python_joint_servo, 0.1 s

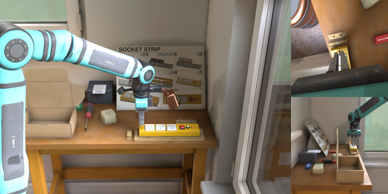R joints 9 3 116 0 60 40, 636 -90 75, 0 0 -100, 76 66 1, 8. Base. Camera -410 -989 918, 68 57 -47, 64 -77 0
arm.servo_j([0.157, 0.057, 2.028, 0.006, 1.051, 0.696])
arm.gripper.move(0.008)
base.move(0.000, 0.000, 0.000)

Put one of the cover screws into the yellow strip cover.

arm.servo_j([0.158, 0.059, 2.032, 0.007, 1.045, 0.695])
arm.gripper.move(0.000)
